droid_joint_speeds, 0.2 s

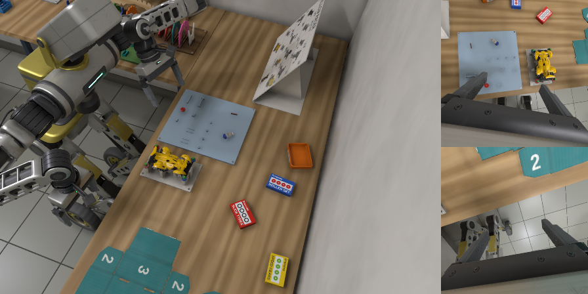R joints 141 89 -117 129 -74 108 -137, 284 -349 97, 0 0 -100, 0 -100 0, 110. L joints 118 31 -75 123 98 -96 82, 350 54 207, 47 -11 -88, -22 -97 0, 110. Torso joints 227. Base. Camera 784 -617 1034, -20 54 -82, 91 41 5

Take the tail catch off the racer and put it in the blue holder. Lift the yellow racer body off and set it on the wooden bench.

[-0.03, 0.00, 0.03, 0.00, 0.00, 0.00, 0.00, 0.00, 0.00, 0.00, 0.00, 0.00, 0.00, 0.00, 0.00, 0.00, -0.085, 0.000, 0.000, 0.00]
